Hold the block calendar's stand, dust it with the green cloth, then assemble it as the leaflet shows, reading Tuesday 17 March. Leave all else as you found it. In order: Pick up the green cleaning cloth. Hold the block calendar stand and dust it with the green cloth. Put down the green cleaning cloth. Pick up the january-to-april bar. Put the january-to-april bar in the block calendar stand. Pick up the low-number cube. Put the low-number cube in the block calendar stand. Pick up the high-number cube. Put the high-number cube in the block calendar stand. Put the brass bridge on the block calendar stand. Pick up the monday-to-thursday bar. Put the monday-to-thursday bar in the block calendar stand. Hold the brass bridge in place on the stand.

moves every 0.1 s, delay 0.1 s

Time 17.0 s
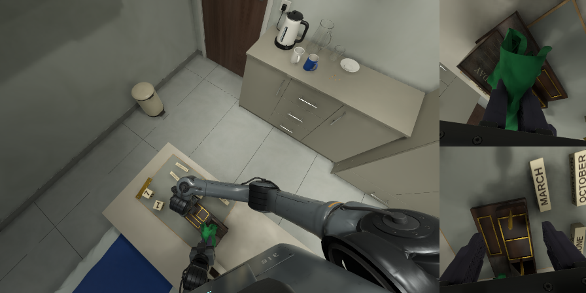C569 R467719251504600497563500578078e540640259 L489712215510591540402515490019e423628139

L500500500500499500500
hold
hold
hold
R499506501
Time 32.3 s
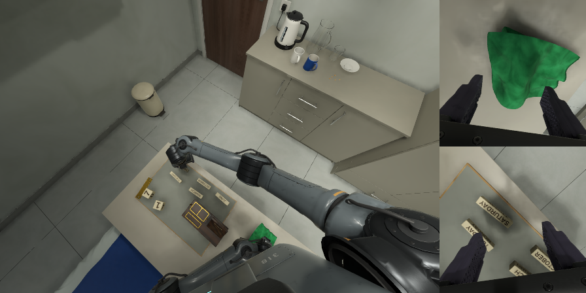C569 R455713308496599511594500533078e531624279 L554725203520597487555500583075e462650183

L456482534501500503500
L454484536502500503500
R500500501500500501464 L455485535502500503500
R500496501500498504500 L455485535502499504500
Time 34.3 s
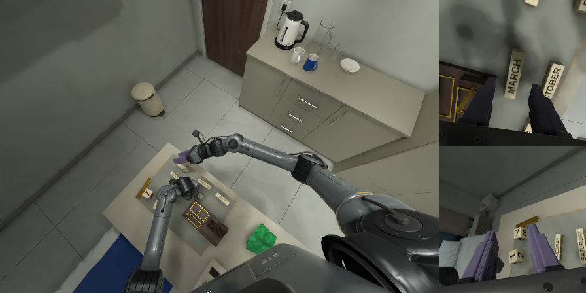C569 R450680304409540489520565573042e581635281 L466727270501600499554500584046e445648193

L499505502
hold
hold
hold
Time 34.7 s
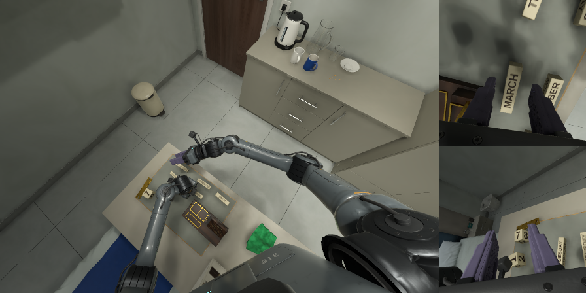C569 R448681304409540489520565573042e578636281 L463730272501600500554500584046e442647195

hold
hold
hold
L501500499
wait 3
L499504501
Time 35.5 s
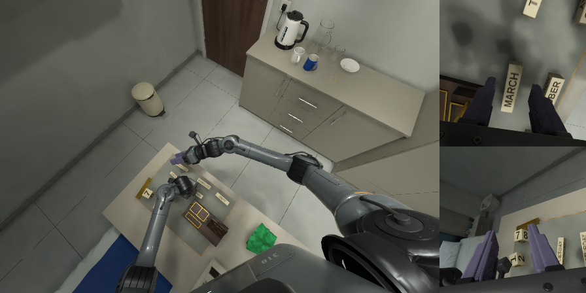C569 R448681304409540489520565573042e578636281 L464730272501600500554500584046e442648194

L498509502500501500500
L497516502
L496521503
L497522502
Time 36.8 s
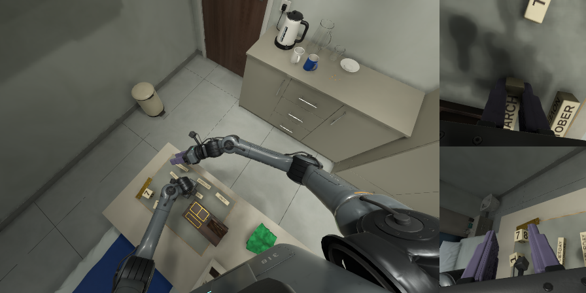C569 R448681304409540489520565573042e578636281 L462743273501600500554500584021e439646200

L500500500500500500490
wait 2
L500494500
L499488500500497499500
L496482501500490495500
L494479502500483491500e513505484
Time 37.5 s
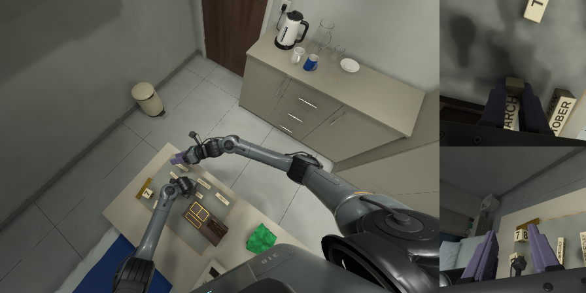C569 R448681304409540489520565573042e578636281 L462739273502600500551499586021e440647198

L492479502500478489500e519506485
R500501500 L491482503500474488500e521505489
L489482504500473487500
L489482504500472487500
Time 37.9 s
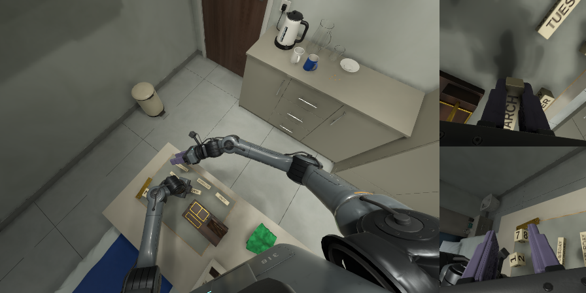C569 R448681304409540489520565573042e578636281 L459731274517599503523493597021e446649193

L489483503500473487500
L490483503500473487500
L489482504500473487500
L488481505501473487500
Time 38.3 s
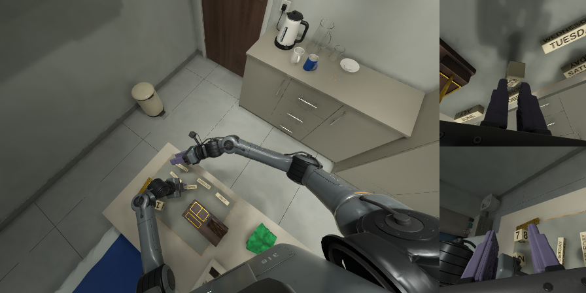C569 R448681304409540489520565573042e578636281 L454724276533593514479492598011e457650193

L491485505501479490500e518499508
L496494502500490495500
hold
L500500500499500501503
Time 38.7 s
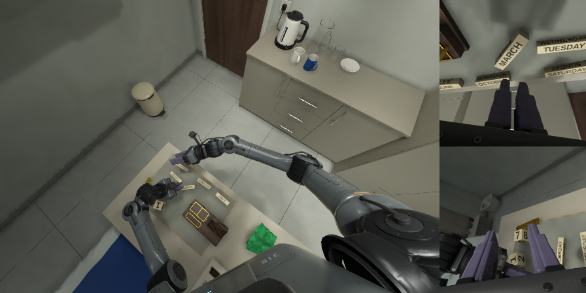C569 R448681304409540489520565573042e578636281 L451718277540588526451497587011e464649195

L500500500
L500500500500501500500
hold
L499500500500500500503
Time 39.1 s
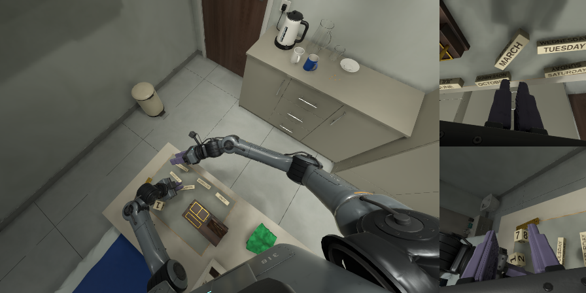C569 R448681304409540489520565573042e578636281 L451718277540588525451497587011e464649196

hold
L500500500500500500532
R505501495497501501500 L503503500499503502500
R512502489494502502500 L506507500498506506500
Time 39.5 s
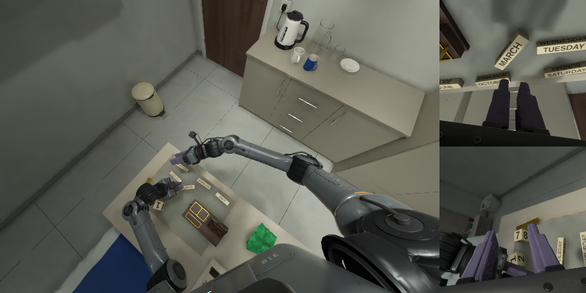C569 R448681303409540489520566573042e578636281 L450718277540588525451497587014e464649196

R523504481489503504500 L511513500496511511500
R532506473484505506500 L516517500494516515500
R537506469482506507500 L518519500493518517500
R539507467481506508500 L517520499493518517500
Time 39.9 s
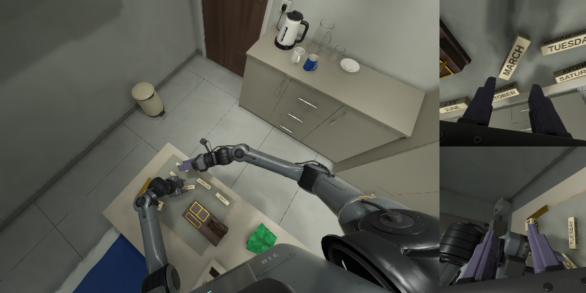C569 R459683294406532488519579558042e588639273 L456724278526596512470496595046e459650192

R539507468481506508500 L513516499495514514500
R540506467480506508500 L509510500497510509500
R540506467480506508500 L505505500498505505500
R538507468481506508500 L501502500499502502500
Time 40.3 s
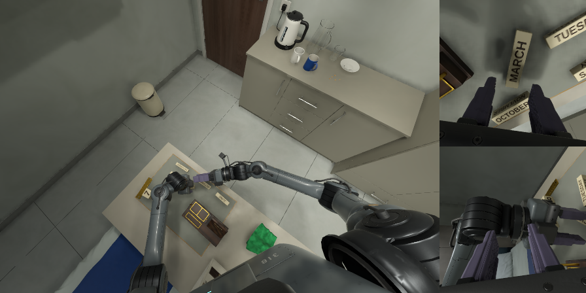C569 R477686279402517490513594530042e604640258 L461730277510600501489500599046e450649194

R529505475485504506500e519497470
R519504484490503504500
R509501493495501503500 L500499501
hold
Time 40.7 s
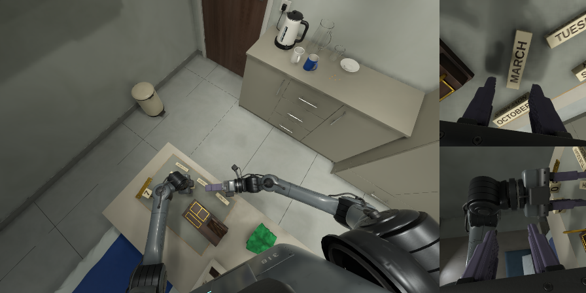C569 R488688270401508493507599510042e613638245 L461730277509600501490500600046e449649195

R500500500500500500500
hold
hold
L500503500
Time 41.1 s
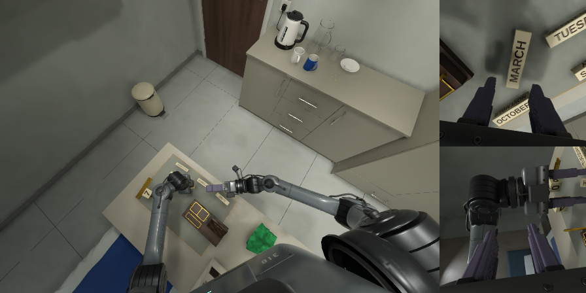C569 R488688270400507493506599509042e614638244 L461730277509600501490500600046e450649195

L500508500
L500515500
L501520501
L500521501
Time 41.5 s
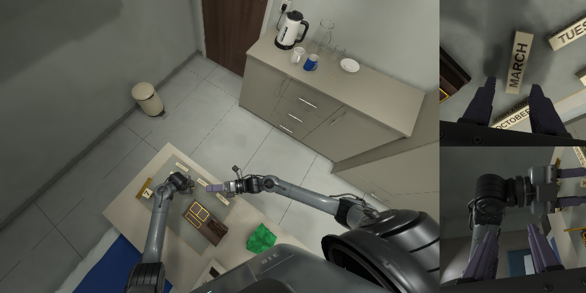C569 R488688270400507493506599510042e614638244 L461735277509600500490500600046e448648196

L500519501500500500467
L500514500
L500507500
L500503499
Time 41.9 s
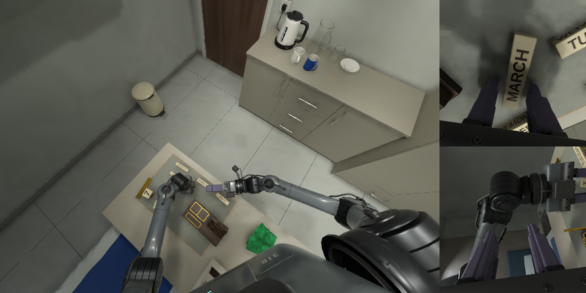C569 R488688270400507493506599510042e614638244 L461742278509600500490501600032e446647200

hold
hold
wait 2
L500494500500499500490
L501486500500497500500
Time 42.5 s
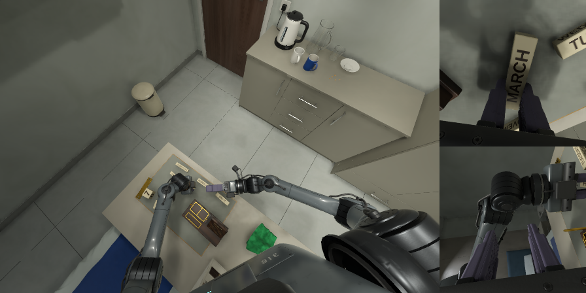C569 R488688270401507493506599510042e614638244 L461742278509600501490500600021e446647200

L504476500500490499500
L507469500500482498500
L508466499500477498500
L508466500500473498500
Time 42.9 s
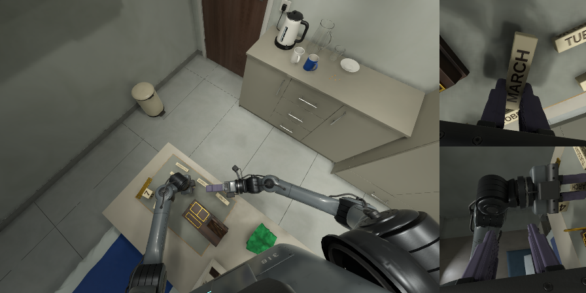C569 R488688270401507493506599510042e614638244 L463733278510599502475500597021e451649194

L509466500500471498500
R501500501 L510465500500471498500
R504500501 L510464500500470498500
R509500501 L509465500500470498500
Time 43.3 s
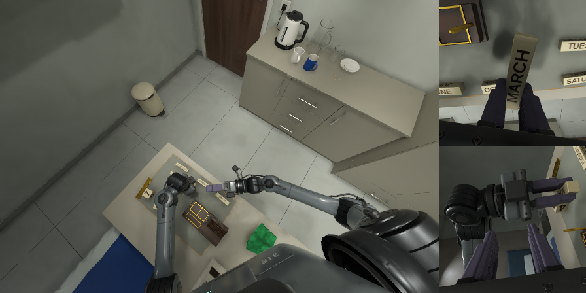C569 R488688270401507493506599510042e614638244 L466717277511599507438501578021e463650186

R518499501 L509465500500471498500
R523498501 L509465500500471498500
R507499501 L509465500500470498500
R486501499 L509465499500471498500
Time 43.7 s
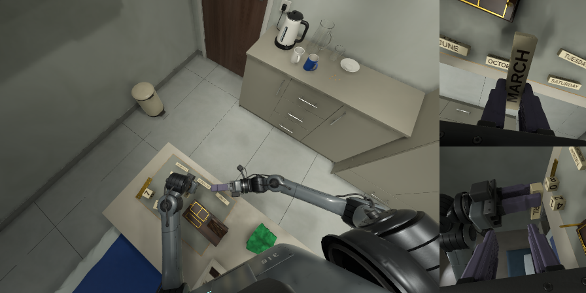C569 R496687271401507493507599510042e619635244 L470702277510599513410504542021e470650181

R478501498 L507465499500471498500
R483501498 L508466500500471497500
R492501500 L509471501500473498500
L507480502500477498500
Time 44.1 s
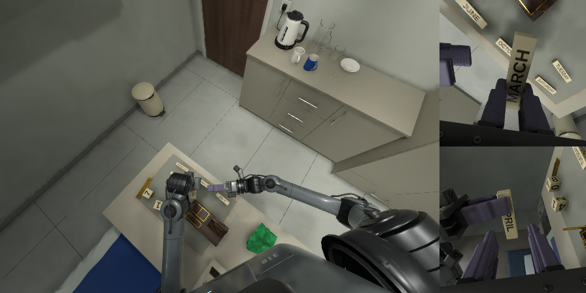C569 R489688270400507493506599510042e615638245 L474686277507598517400507499021e467650179

L504500503500485499500
L503517504500492499500
L502522504
L501518504
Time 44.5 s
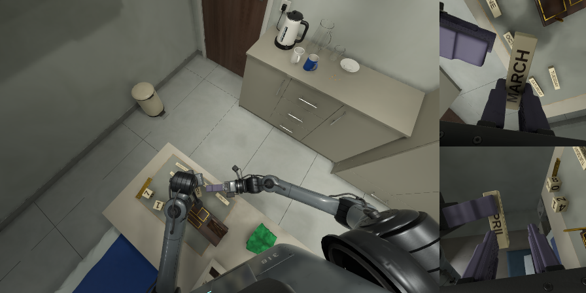C569 R488688270400507493506599510042e614638245 L476685278504598518404509474021e462650181

L501509502
hold
L500500500
hold
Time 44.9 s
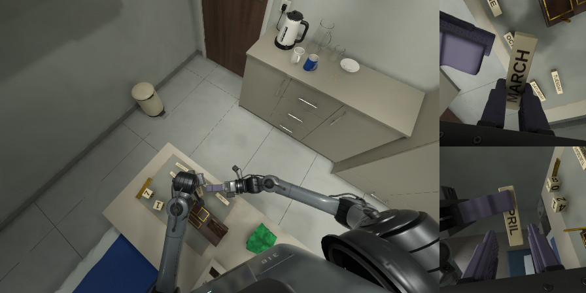C569 R488688270401507493506599510042e614638245 L477690279504598518404509474021e461650181

hold
hold
hold
L499500501
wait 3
R494500500
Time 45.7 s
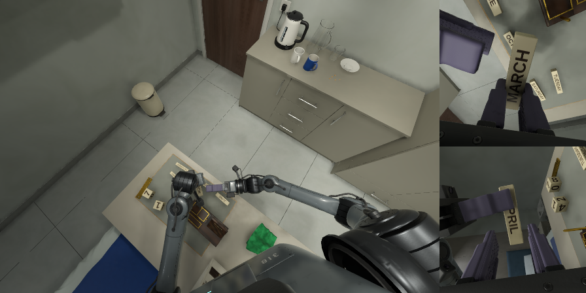C569 R488688270401507493506599510042e614638245 L476690280504598518404509474021e461650181

R487501500
R480502500
R478503500500501499471
R483502500
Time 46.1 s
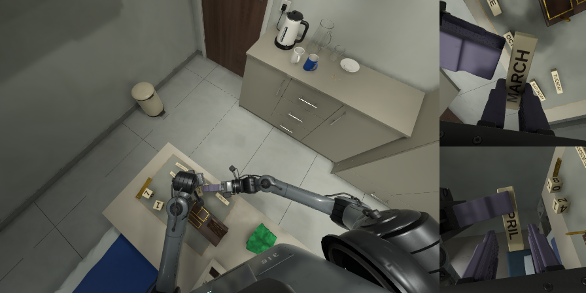C569 R483688270401507493506599509042e610640245 L476690280504598518404509474021e461650181

R490501499
hold
R499500500
hold
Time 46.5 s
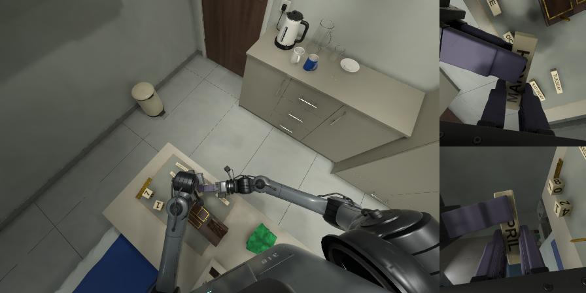C569 R478689270400508494507599509021e606642245 L476690280504598518404509474021e461650181

hold
hold
hold
L501500500500500500517
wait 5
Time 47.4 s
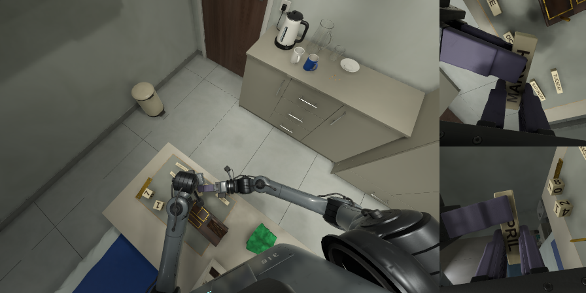C569 R478689270401508494507599509021e606642245 L477690280504598518404509474035e461650181

hold
hold
L499496499
L499488497
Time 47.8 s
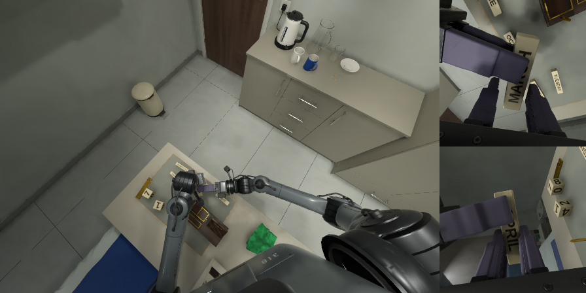C569 R478689270401508494507599509021e606642245 L476689279504598518404509474038e461650181

L499478495500499500500
L498468494
L493471493499494501531
L487484493499486501500
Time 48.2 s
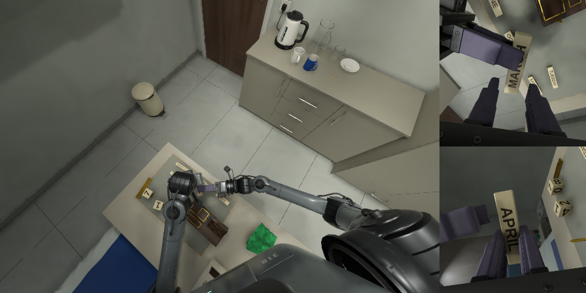C569 R478689270401508494507599509021e606642245 L476679277504598519404509472038e462650181

L481499493499478502500
L477510493499472503500
R499501498501500499500 L475516493498469503500
R498502496502499497500 L474517493498469503500
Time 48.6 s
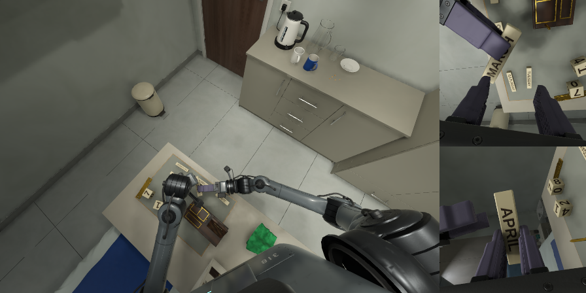C569 R478689270401509494508599510021e606642245 L465680274492599515424504435069e449649180

R497506490505497492500 L475516492499469503500
R495511483509494485500 L475516492499469503500
R493514477512493480500 L475516491498469503500
R493515475513492477500 L475516492498470503500
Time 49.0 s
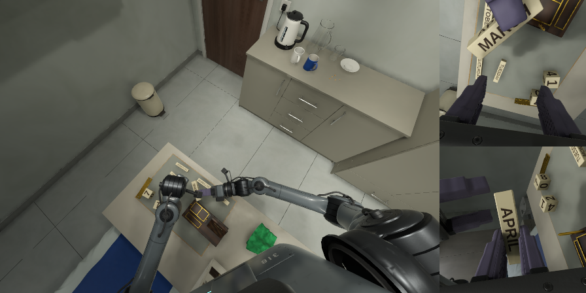C569 R476693264404525490523595520021e607642246 L456687271483598508457500410069e440648180

R493516474514491476500 L475516492499470503500
R493516474515491476500 L475516492499469503500
R494516474515492475500e479508500 L476516491499469503500
R494516475515492475500e473510498 L477516491498469503500
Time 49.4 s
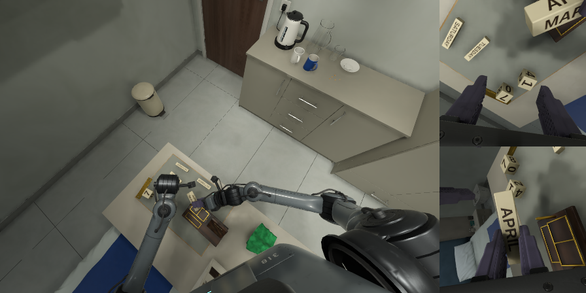C569 R473701251424564488552571547021e601644249 L444695267477597495509497400069e434646182

R495516475514491476500e467510499 L476516491498469503500
R495517477514492476500 L477515492499470503500
R496524478514492477500 L478515492499470503500
R496535478513492478500 L477516491499469503500
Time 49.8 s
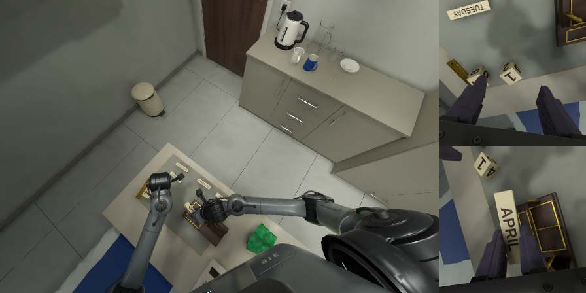C569 R471707242449586495564542564021e590647248 L435701263478596484548496413069e434646184

R497544480512493479500 L477516492499469503500
R497547481512494480500 L478515492498469503500
R498540485510494484500 L479516492498470503500
R498526491507496489500 L479517491499472503500
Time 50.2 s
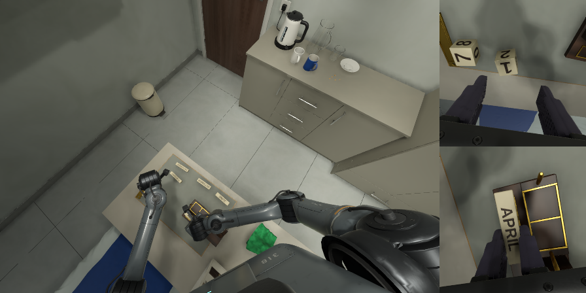C569 R469727233477597509564508576021e569648250 L425708259485595472584497445069e435646187

R500514495503498494500 L484522491499478503500
L489529489499486502500
R501501499500500500500 L494530489500493501500
L497524491
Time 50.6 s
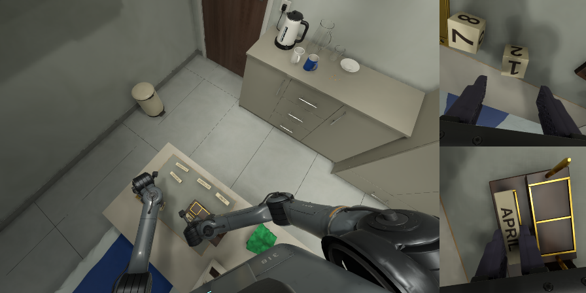C569 R469732231484598512562500578021e559648249 L418719255491594467596500472069e439647190

L498514495
hold
L500501500
hold
